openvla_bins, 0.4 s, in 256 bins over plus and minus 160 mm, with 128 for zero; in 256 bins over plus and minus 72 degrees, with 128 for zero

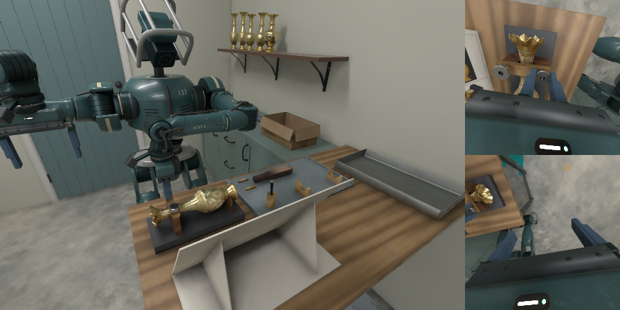R -452 5 538, -2 88 47, -88 21 -42, 110. L -202 115 678, -2 89 46, -39 -43 81, 26. Base. Camera 1379, 2 -89 -46

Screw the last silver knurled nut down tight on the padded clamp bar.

128 128 128 128 128 128 255 127 129 128 127 196 164 0 128 128 128
